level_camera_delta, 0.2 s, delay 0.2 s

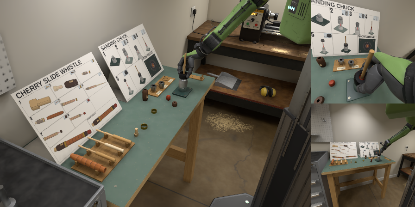R 160 632 1246, -25 93 -26, -52 9 85, 43, tips 13 16 124, 23 73 125, 7 74 125, -10 43 56. Base. Camera 741, 1 55 84, 100 -2 0

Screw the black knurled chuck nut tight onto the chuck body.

R502501498503594505485t508531492i499487497m500489497r500500500 B500500500
